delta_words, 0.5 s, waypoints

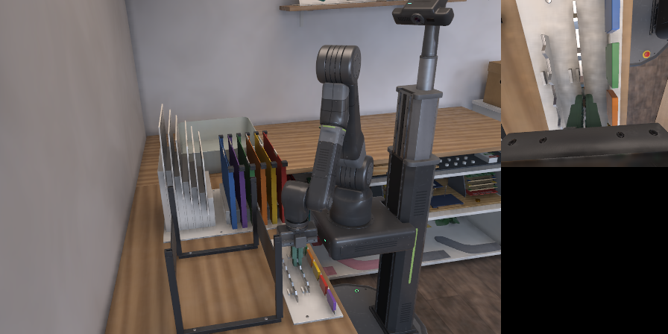R 105 752 1016, 0 100 0, 99 0 16, 4. Base. Camera 766, -2 40 92, 100 5 0

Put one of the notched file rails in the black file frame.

R right 11 up 181 near 5 cw 6 close 3 B500500500
